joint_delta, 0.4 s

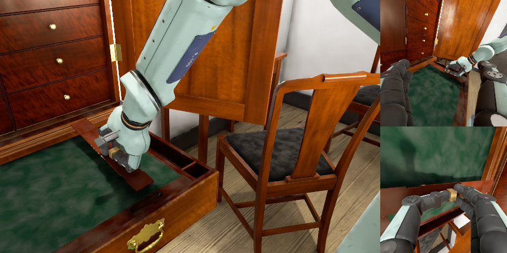R joints -56 66 -44 101 30 7 2, 694 6 851, 55 -4 -84, 84 -2 55, 9, tips 0 2 167, 15 33 181, -15 34 180. L joints 44 45 14 81 29 95 -52, 672 331 1051, 37 -92 -7, -88 -38 30, 152, tips 0 92 177, 15 -91 178, -15 -91 178. Torso joints 500. Camera 114 333 1305, 62 -61 -49, -70 -71 1

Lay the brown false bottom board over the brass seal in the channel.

R605419549578466357470491t500501499i500496499m500496500 L500500500500500500500500
